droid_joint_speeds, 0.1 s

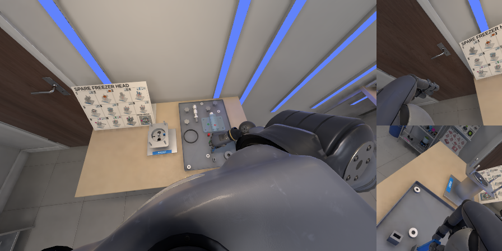R joints -43 44 2 114 80 -48 -76, 228 -271 92, 3 8 -100, 39 92 8, 0, tips 15 37 124, 16 52 126, 6 44 68, -10 40 60, -21 39 55. L joints 15 70 29 118 75 -103 18, 414 449 536, 0 0 -100, -100 0 0, 96, tips 15 12 123, 21 -106 124, 4 -106 125, -13 -107 122, -28 -104 102. Torso joints 900. Base. Head -29 62. Camera 106 -31 792, 41 -22 -89, -48 -88 0

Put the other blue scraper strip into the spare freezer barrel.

[-0.12, 0.09, 0.14, 0.21, -0.01, -0.03, 0.17, 1.00, 0.000, 0.000, 0.000, 0.000, 0.000, 0.000, 0.000, 0.000, 0.000, 0.000, 0.000, 0.000, 0.000, 0.000, 0.000, 0.00, 0.00, 0.00, 0.00, 0.00, 0.00, 0.00, 0.00, 0.000, 0.000, 0.000, 0.000, 0.000, 0.000, 0.000, 0.000, 0.000, 0.000, 0.000, 0.000, 0.000, 0.000, 0.000, 0.000, 0.000, 0.000, 0.00, 0.00, 0.00]
